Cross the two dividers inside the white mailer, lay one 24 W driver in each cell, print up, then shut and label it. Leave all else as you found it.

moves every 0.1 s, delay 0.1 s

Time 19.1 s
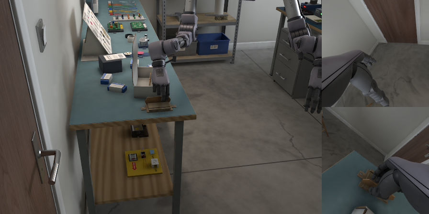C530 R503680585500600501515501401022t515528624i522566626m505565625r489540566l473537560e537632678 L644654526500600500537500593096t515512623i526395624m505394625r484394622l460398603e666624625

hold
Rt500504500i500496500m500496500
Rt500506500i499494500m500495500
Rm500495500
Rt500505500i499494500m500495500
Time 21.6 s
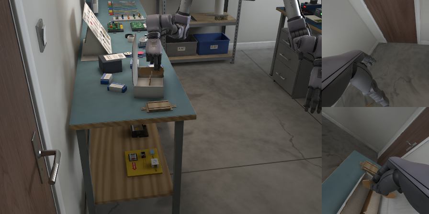C530 R495658623501600497500497400000t514538624i521550625m505552625r488542556l473539552e526639716 L644654526500600500537500593096t515512623i526395624m505394625r484394622l460398603e666624625

R493518524503503501500t503520492m500495497l500501499
R497523511
R500520503
R500511500
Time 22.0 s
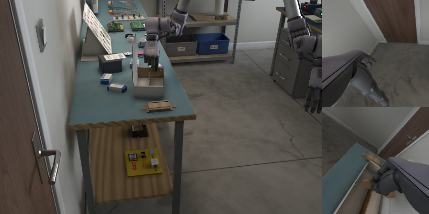C530 R493666629500600500497500400000t514538624i521550625m505552624r488542556l472540551e525638724 L644654525500600500537500593096t515512623i526395624m505394625r484394622l460398603e666624625

hold
hold
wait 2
R500502500498503499500
R500505500497507497500
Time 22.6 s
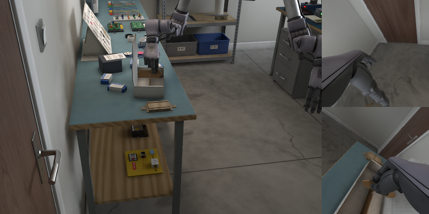C530 R493667629500600500497500400000t514538624i521550625m505552624r488542556l472540551e526638725 L644654526500600500537500593096t515512623i526395624m505394625r484394622l460398603e666624625

R501507500497507497500
R501508500498506498500
R501509499
R500510500
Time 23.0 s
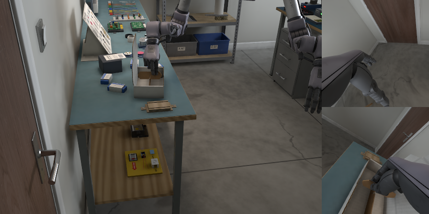C530 R493670629503600496488496401000t514538624i521550625m505552624r488542556l472540551e528638726 L644654526500600500537500593096t515512623i526395624m505394625r484394622l460398603e666624625

R500511500499500500500
R500510500
R500511500
R500511500
